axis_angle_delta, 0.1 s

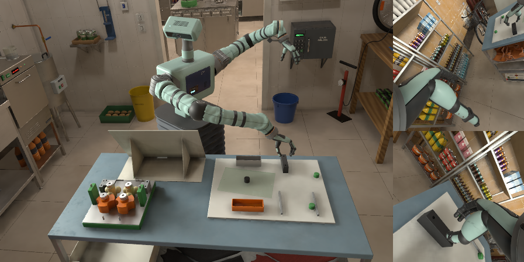R 663 -10 82, 22 -9 -97, 77 63 11, 33, tips 13 16 104, 20 63 105, 6 62 105. L 360 472 329, 0 0 -100, -100 0 0, 81, tips 13 10 103, 18 -89 104, 3 -89 105. Base. Camera 1304 -1100 1003, -64 56 -53, 69 72 -9

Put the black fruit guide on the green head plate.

right position: 0.0 0.0 -0.4; rotation: 0.17 -0.62 0.77 0.3; thumb: 0.0 0.0 0.0; index: 0.0 0.0 0.0; middle: 0.0 0.0 0.0
left position: 0.0 0.0 0.0; rotation: 0.95 0.32 0.05 0.1; thumb: 0.0 0.0 0.0
base: 0.0 0.0 0.0
